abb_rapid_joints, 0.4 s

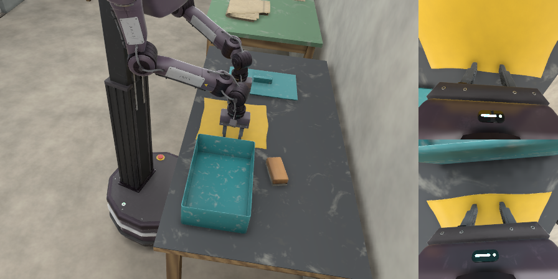R joints 0 -8 -27 70 24 -72 76, 392 -36 19, -1 0 -100, -95 -31 1, 50. L joints -18 9 -10 92 -17 -71 -44, 321 190 20, 0 0 -100, -95 -30 0, 50. Torso joints 945. Base. Camera 670 -1032 964, -26 68 -69, 91 41 7
T_ROB_R: MoveAbsJ [-0.1,-8.2,-26.6,70.0,24.5,-72.3,75.6], vmax, fine, tool0;
T_ROB_R: g_MoveTo 50.2;
T_ROB_L: MoveAbsJ [-18.4,9.1,-9.8,92.0,-17.1,-71.4,-43.7], vmax, fine, tool0;
T_ROB_L: g_MoveTo 50.2;
Set_torso [945.2];
Set_base [0.0,0.0,0.0];

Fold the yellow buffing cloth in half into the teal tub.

T_ROB_R: MoveAbsJ [0.4,-7.7,-26.6,68.7,21.2,-71.5,78.4], vmax, fine, tool0;
T_ROB_R: g_MoveTo 40.2;
T_ROB_L: MoveAbsJ [-17.8,9.3,-10.2,90.5,-16.8,-70.1,-43.8], vmax, fine, tool0;
T_ROB_L: g_MoveTo 40.2;
Set_base [-0.1,-0.2,0.0];
